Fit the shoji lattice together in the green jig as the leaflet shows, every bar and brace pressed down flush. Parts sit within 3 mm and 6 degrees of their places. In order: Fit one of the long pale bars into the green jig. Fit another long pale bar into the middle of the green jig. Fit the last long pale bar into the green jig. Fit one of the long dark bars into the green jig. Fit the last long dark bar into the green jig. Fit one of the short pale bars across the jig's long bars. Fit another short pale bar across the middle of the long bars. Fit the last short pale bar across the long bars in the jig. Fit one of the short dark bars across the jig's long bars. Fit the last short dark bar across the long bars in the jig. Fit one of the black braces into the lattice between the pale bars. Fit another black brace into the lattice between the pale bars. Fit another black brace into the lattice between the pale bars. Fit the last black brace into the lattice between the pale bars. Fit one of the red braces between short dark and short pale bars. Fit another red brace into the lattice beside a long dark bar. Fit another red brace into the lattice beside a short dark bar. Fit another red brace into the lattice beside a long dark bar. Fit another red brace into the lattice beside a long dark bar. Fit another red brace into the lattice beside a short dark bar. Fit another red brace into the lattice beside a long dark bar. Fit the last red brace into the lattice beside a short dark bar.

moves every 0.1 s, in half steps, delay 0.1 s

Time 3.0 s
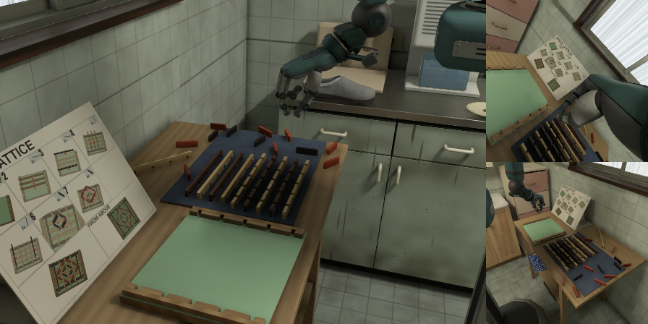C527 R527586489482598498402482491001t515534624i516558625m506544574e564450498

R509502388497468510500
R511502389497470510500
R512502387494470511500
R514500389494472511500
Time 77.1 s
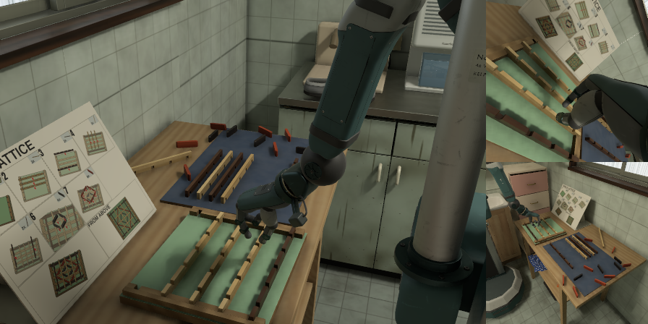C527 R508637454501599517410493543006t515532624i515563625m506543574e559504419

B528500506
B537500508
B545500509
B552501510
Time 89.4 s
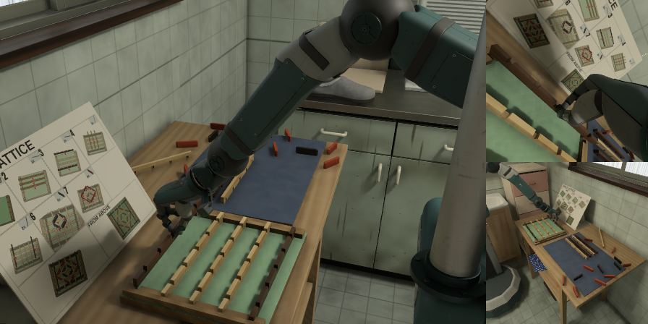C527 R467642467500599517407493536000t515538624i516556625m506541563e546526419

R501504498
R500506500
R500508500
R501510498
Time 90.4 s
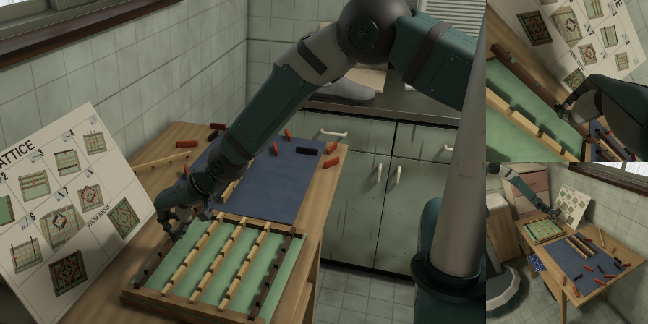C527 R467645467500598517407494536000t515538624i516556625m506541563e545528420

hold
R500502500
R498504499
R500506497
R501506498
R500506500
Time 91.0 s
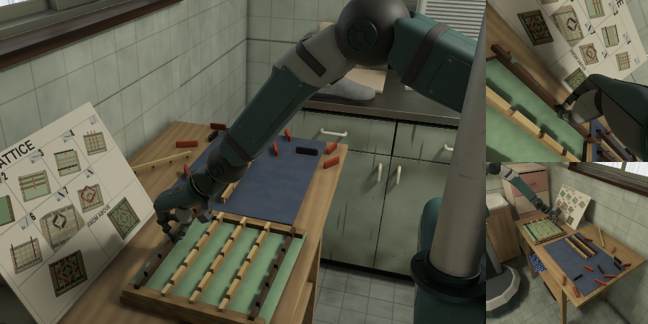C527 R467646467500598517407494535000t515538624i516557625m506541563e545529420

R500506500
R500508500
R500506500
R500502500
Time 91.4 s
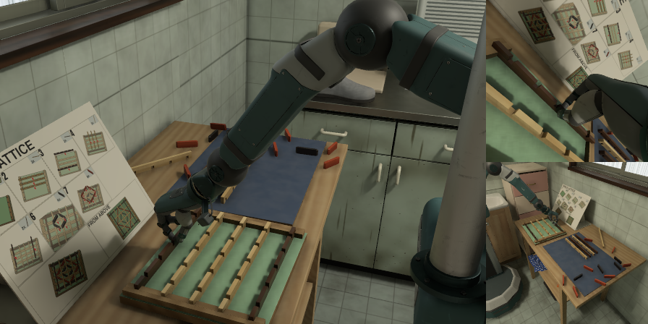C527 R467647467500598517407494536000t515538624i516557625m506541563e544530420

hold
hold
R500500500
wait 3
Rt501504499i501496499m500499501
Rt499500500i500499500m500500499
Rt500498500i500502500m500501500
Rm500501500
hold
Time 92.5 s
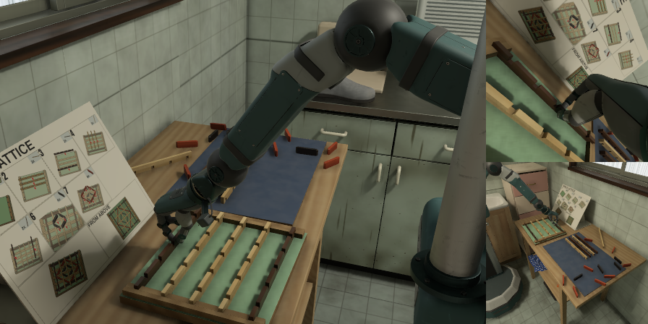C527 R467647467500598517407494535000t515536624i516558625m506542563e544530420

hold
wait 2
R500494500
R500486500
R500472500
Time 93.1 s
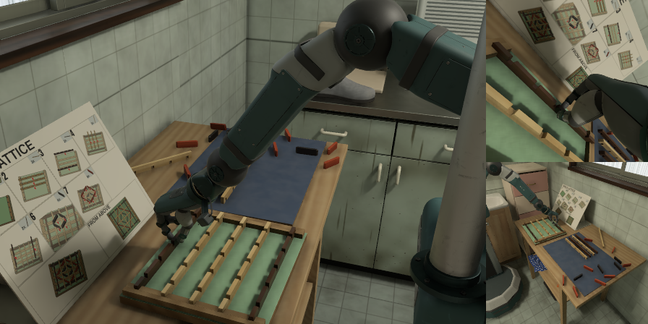C527 R467646467500598517407494535000t515536624i516559625m506542563e544529420

R498458499t500499500m500500502
R483456489504492501500t500498500i499501500m500500504
R456468478512482501500m500501508
R435484472514476501500t500498500
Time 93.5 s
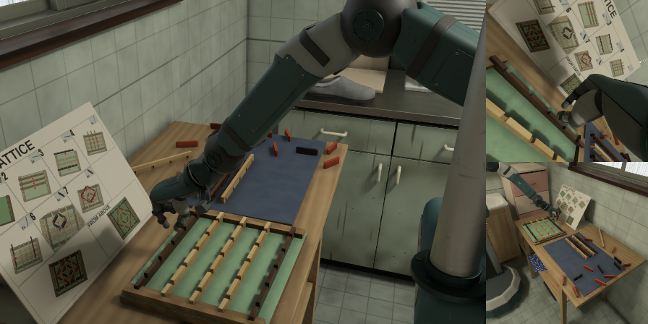C527 R462638465498598522405492529001t515535624i516560625m506542567e545525417

R431496468517474501500i500501500m501500504
R441500471516478502500m500500502
R458498479510486503500m500500502
R476500489506492502500m500502503
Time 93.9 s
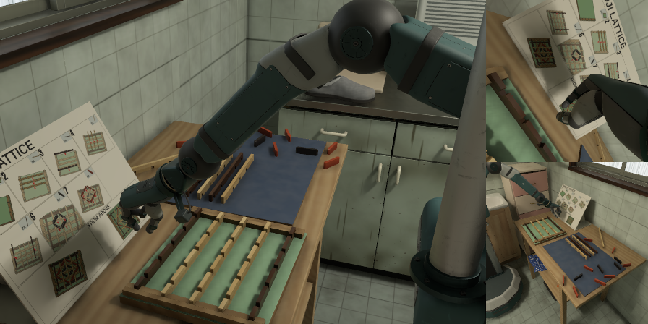C527 R449637460494595531401489513003t515534624i516561625m506542572e540531414

R489500494m500501502
R498500496
Rm500500501
hold
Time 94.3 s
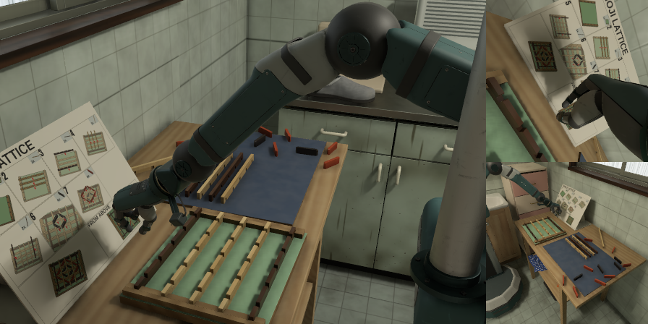C527 R448637459493594532401488512003t515534624i516561625m506543574e540531413

B500500497
B502500487
B505500473
R502500504 B507500458
B509500446
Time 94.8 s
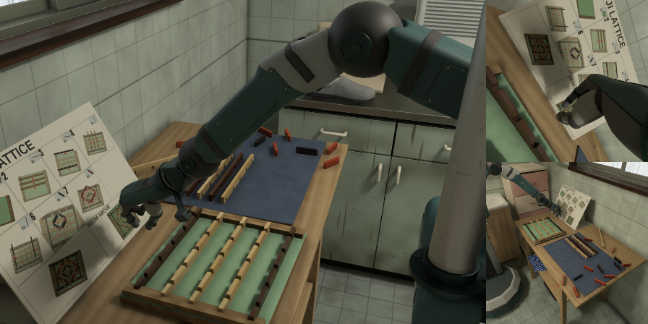C527 R454637469494594532402488517003t515534624i516561625m506543574e544531420

R503500500 B511499437
B512499431
R503498502 B513499427
B513499427
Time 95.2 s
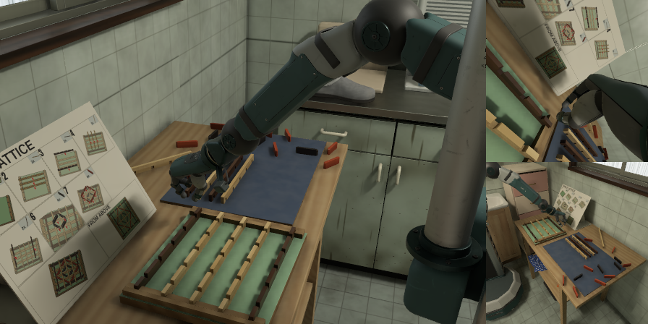C527 R480637501501594533407488536003t515534624i516561625m506543574e559531436

B513499428
B512499433
B510499441
R498500499 B508500451
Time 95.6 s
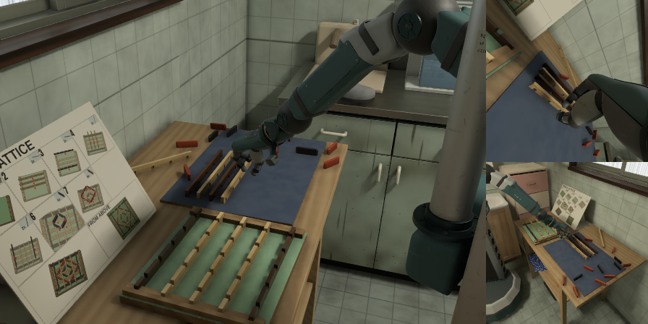C527 R514637530508594532417488554003t515534624i516561625m506543574e577531449

B507500462
R498500499 B504500476
B502500490
R497498498
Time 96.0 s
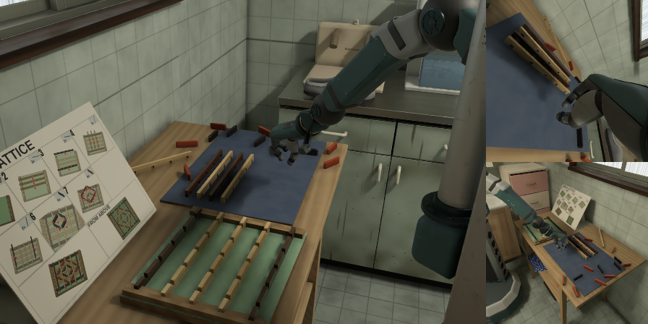C527 R531637540510594531422488562003t515534624i516561625m506543574e584531452

hold
hold
hold
R483500499504494498500
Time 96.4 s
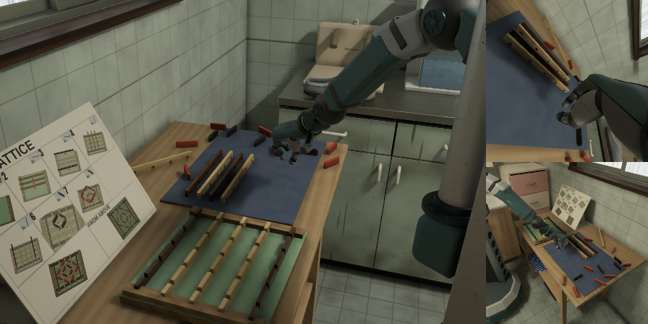C527 R531637540511594531422488562003t515534624i516561625m506543574e585531452

R466500498507488498500
R447500499511484496500
R432500500515478494500
R423502498516476492500
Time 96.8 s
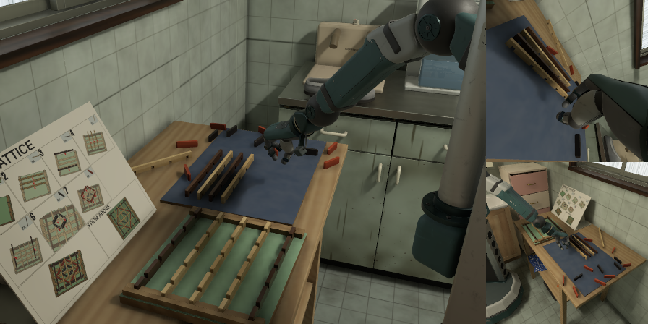C527 R522637540510592538417487554003t515534624i516561625m506543574e580536451

R423500498518476494500
R424500496518478494500
R430502496517480495500
R447502496512486497500
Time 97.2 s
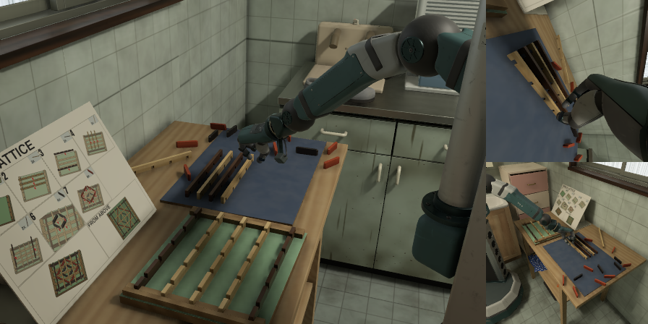C527 R506637541508586551408486537003t515534624i516561625m506543574e574545450

R464500497508490499500
R481498498
R494500498501498498500
hold
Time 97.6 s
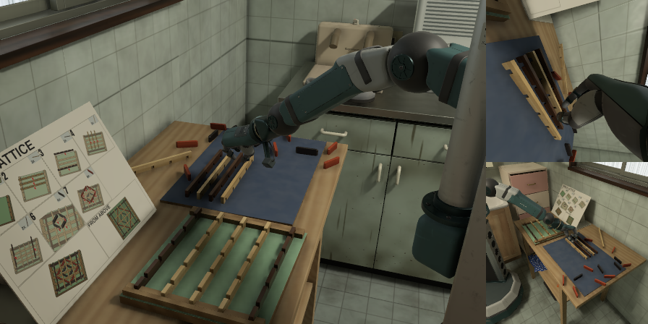C527 R499637541506583555406486531003t515534624i516561625m506543574e572548449

hold
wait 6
R502500501
hold
hold
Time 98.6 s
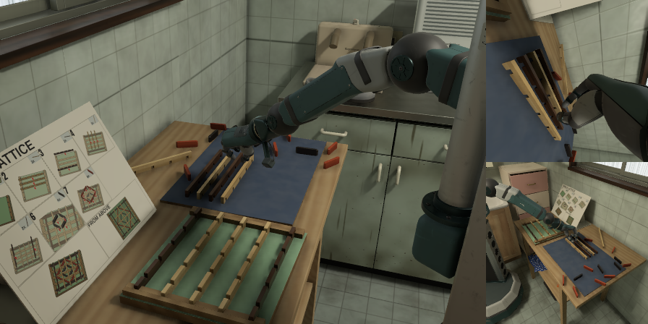C527 R499637541506583555406487530003t515534624i516561625m506543574e572548449

R500498500
R500502500
R500518500
R501538498
R501550498
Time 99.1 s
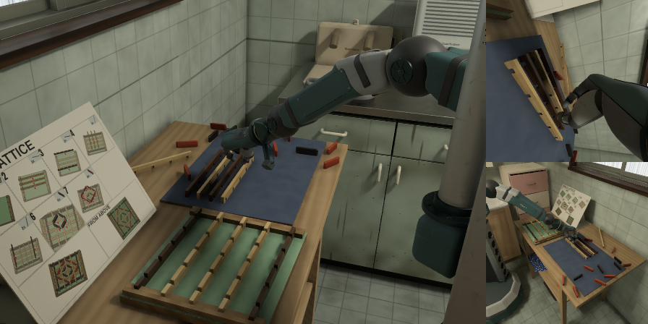C527 R499640541506583555406487530003t515534624i516561625m506543574e572550449

R500548500
R501538498
R500522497
R500510497
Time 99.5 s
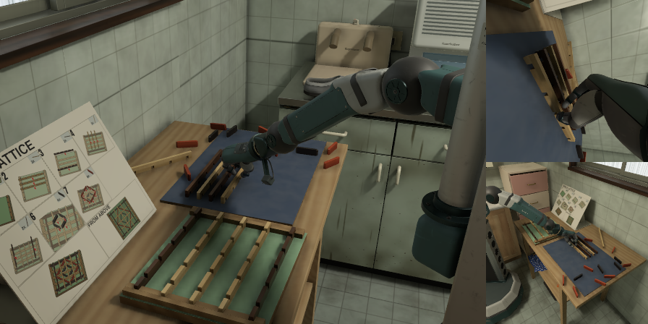C527 R499649541506583555406487530003t515534624i516561625m506543574e572558450

hold
R500500500
hold
hold
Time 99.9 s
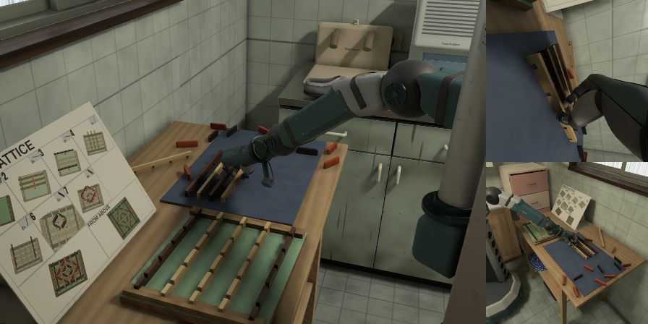C527 R499650541506583555406487530003t515534624i516561625m506543574e572559450

Rt500503501i500496501
hold
Rt500504500i500495500
Rt500505500i501492499
R500498500t500502500i500496500
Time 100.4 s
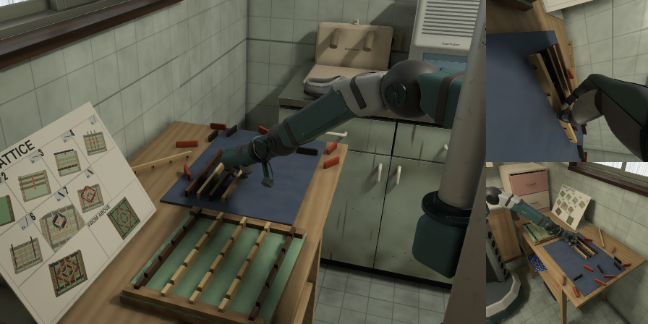C527 R499650541506583555406487530000t515536625i516557626m506543574e572559450

R500490500t501505498i501494498m500500499
R500480500t501509497i501491496m500500497
R501464498t501511496i502489495
R501450496i502490496m500500497
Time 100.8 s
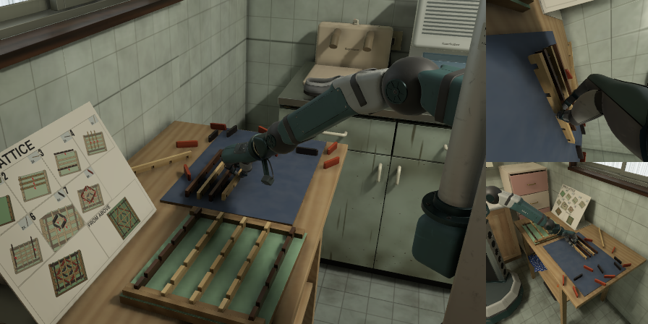C527 R499648541506583555406486530000t515537625i516555626m506543573e572557450

R498436486500498500500t502511497m500500497
R495430471501496498500m500500497
R491450444502492497500
R485476419501488496500m500500497
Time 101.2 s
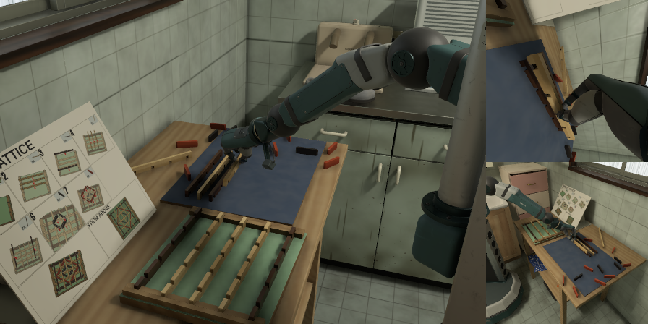C527 R498635538505583556405486529000t515537624i517555626m506543569e572544448

R483494408502486494500
R483498405502484494500
R485500406502484494500m500500497
R484500414501486496500
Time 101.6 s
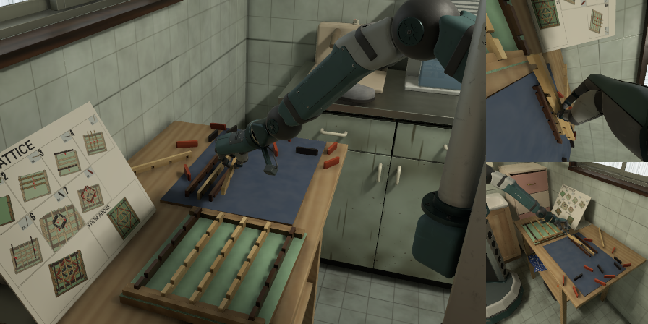C527 R495632519502582558402489518000t515537625i517555626m506543567e570531441

R487502436501488498500
R491500460501492498500m500501498
R496500479
hold
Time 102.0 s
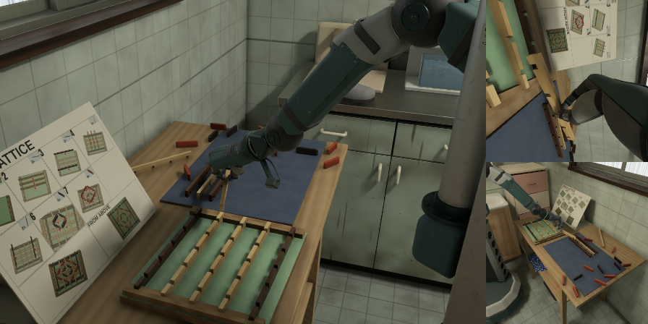C527 R492632505498581559401491509000t515537625i517555626m506544563e568525435

hold
hold
Rm499498499
hold
Rm499498500
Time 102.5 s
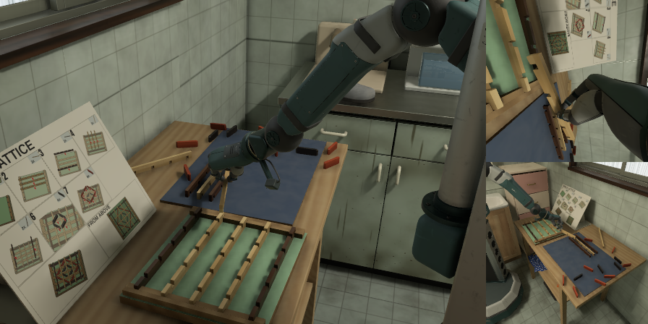C527 R492632504498581559401491509000t515537625i517555626m506543562e567525435

hold
Rm500499501
Rm500499501
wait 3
B501500501
B506500505
B512500512
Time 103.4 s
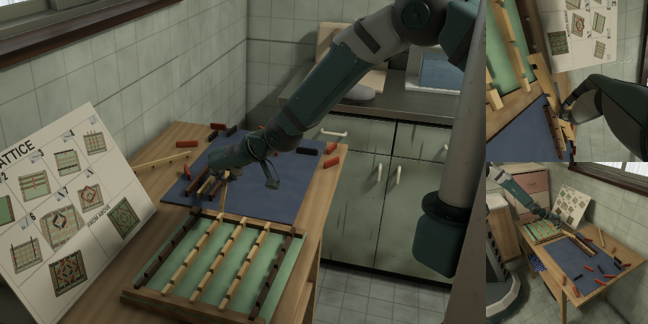C527 R492632504498581559401491508000t515537625i517555626m506541563e568525435

B518500520
B524501526
R498500499 B530501533
B536501537
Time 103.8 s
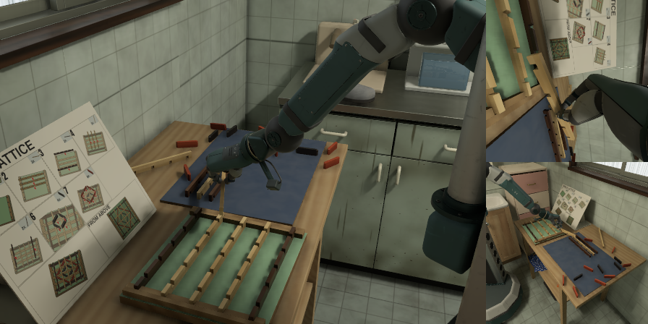C527 R490632501493581559400491501000t515537625i517555626m506541563e571525438

R501500498 B542502543
B547502549
B551502553
B556503558
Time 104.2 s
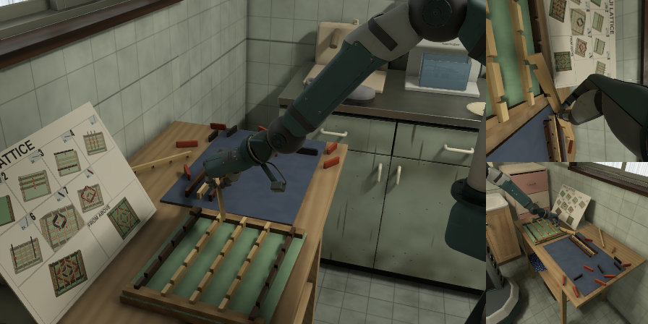C527 R488632495485581557401491487000t515537625i517555626m506541563e577525444

R498500499 B560504564
B563504567
B566504569
B568505571
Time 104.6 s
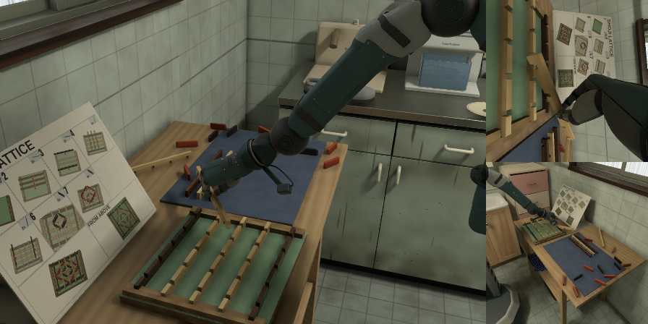C527 R485632487475581553405491469000t515537625i517555626m506541563e581525451

B571505574
B573505575
B574505576
B574506578
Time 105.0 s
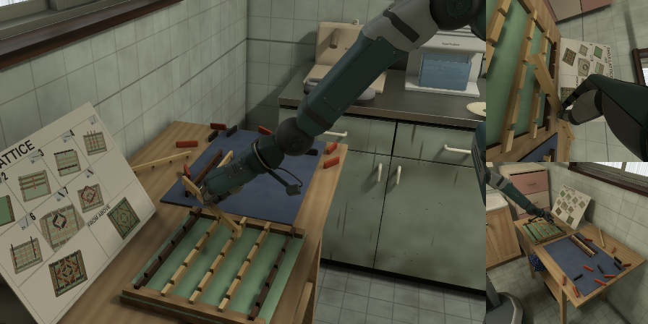C527 R485632477464581546415491449000t515537625i517555626m506541563e587525464

B573506577
B573506575
B571505572
B570505572
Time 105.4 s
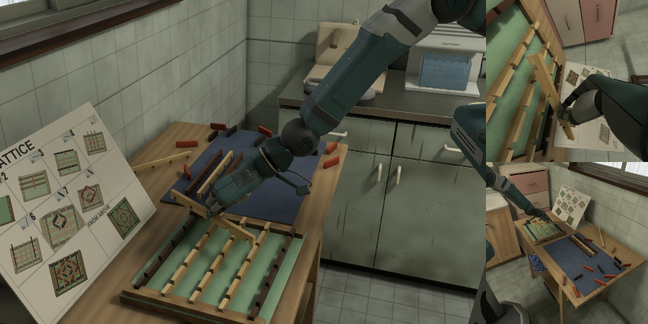C527 R488632465453581535431491428000t515537625i517555626m506541563e589525481

B567505570
B565505568
B561504563
B558504560
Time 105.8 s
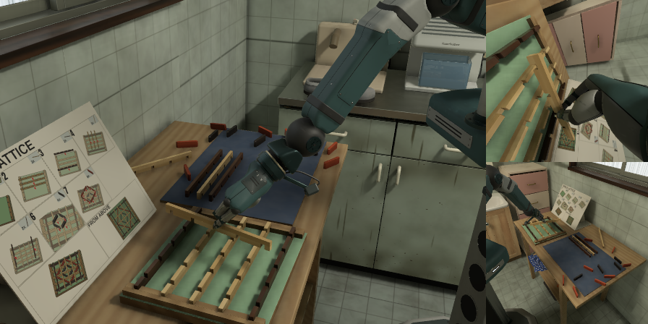C527 R492632457447581525447491415000t515537625i517555626m506541563e588525493

B554504556
B549503550
R500500500 B544503544
B539502539
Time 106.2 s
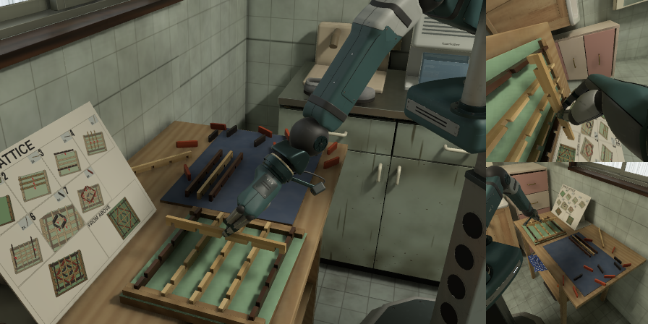C527 R496632452444581517460491409000t515537625i517555626m506541563e586525500

B534502532
R500498500 B528502526
B522501519
R500500500 B515501512
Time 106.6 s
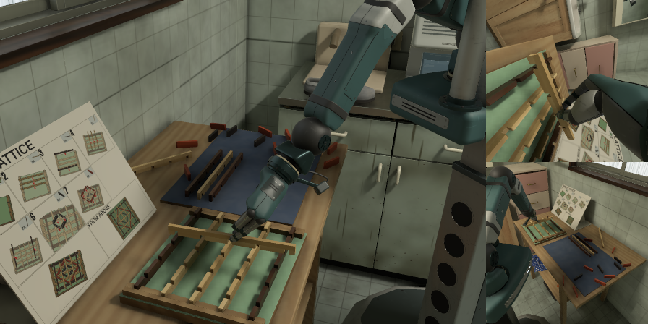C527 R499632448442581511470491405000t515537625i517555626m506541563e583525506

R499500502 B509501507
hold
hold
hold
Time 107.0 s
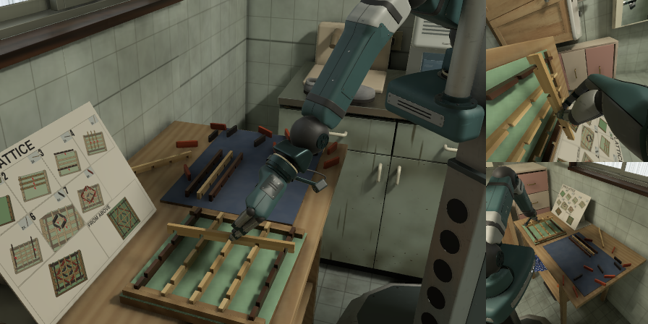C527 R498632449442581510471491405000t515537625i517555626m506541563e582525509

B500500500
hold
hold
hold
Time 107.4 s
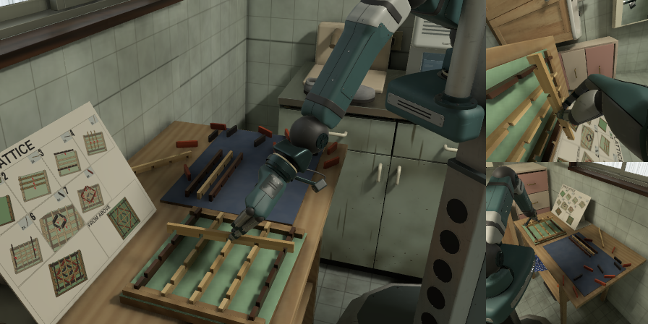C527 R498632449442581510471491405000t515537625i517555626m506541563e582525509

hold
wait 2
R501500498
hold
hold
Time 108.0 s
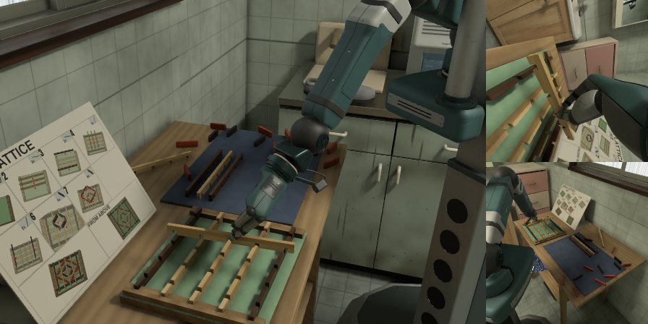C527 R498632449442581510471491405000t515537625i517555626m506541563e582525509

hold
R501498521501504498500
R501500544501508496500
R499504563499510494500
R497512574501512493500
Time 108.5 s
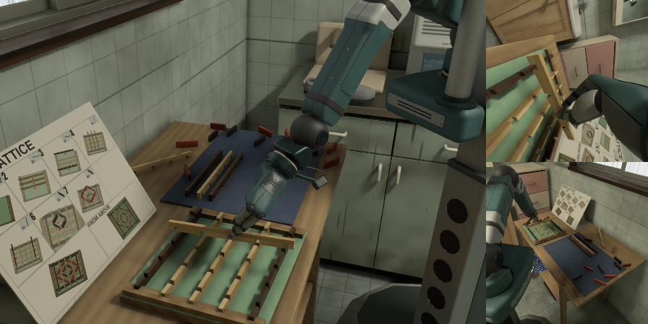C527 R499632453444582512469492405000t515537625i517555626m506541563e582524511

R497524556501510496500
R498536532
R500536513501502498500
R499528504
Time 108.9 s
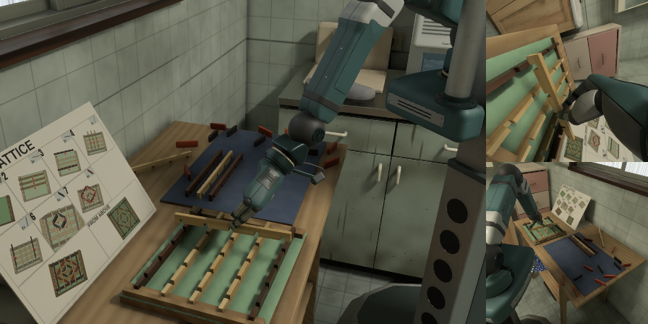C527 R499637465447583515462493408000t515537625i517555626m506541563e579524514

R500520503
R500512500
hold
hold
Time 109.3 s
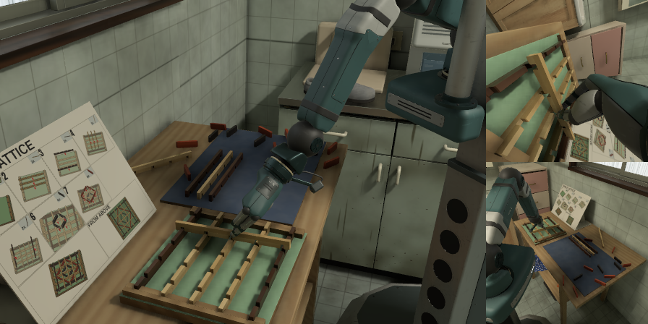C527 R499642465448584516462494408000t515537625i517555626m506541563e578527513

hold
hold
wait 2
R502500501
R502502501
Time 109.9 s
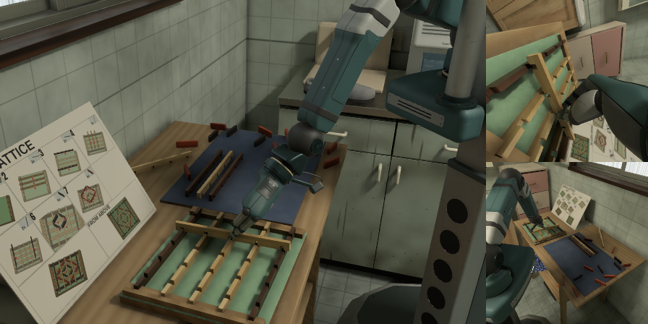C527 R499642465448584516462494408000t515537625i517555626m506541563e578527513

hold
R502502501
R502504501
R500506503
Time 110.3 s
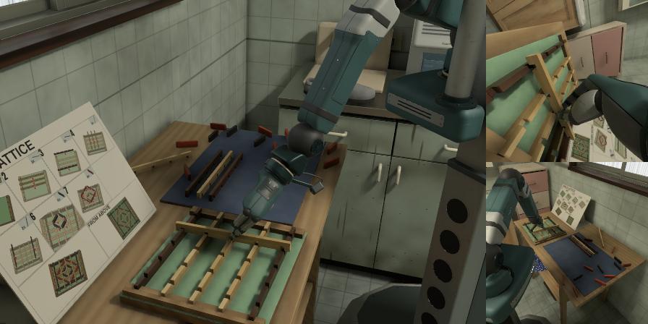C527 R499643465448584516462494408000t515537625i517555626m506541563e578527513

R500508500
R500508500
hold
hold
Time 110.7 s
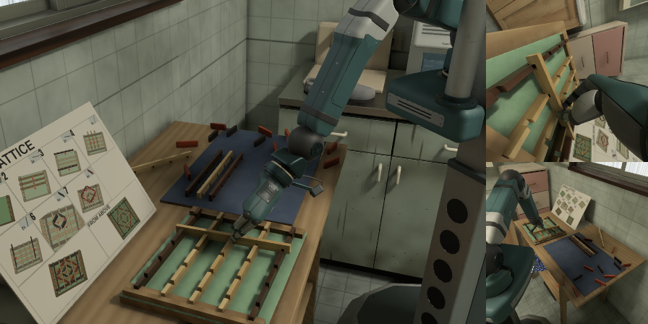C527 R499645465447584516462494408000t515537625i517555626m506541563e577528513

hold
hold
R500500500
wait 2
R501502498
R503506500
R503508500
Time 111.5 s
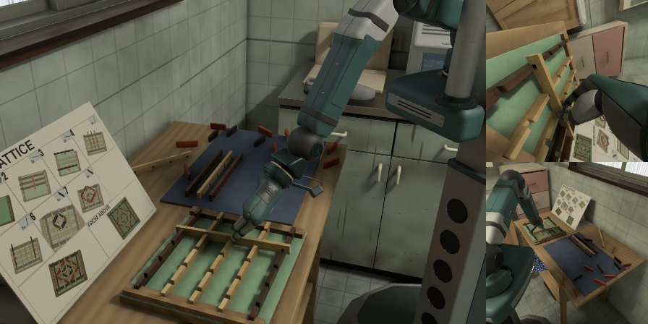C527 R499645465447584516462494408000t515537625i517555626m506541563e577529513

R500510500
R500512500502500501500m500499500
R500514500
R500514500500500500500
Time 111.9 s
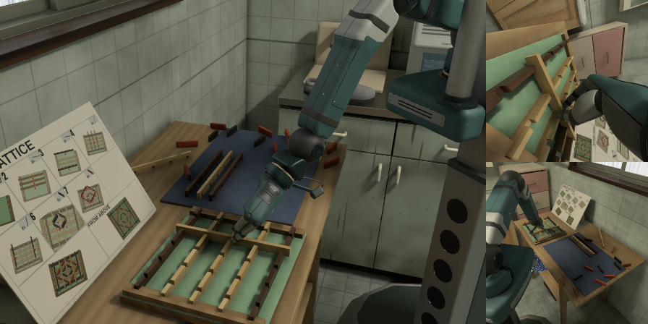C527 R499645465447583516462493408000t514538624i517556626m506541564e577529513

hold
R498514499
Rt502505499
R498502499i501491497
hold
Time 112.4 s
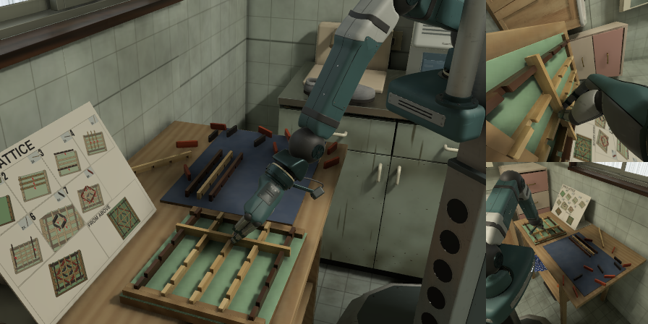C527 R499645465447583516462493408000t514538624i516556626m506541564e577529513

Ri502490497
R500504500
Rt501503499
Rt500502500i500494498
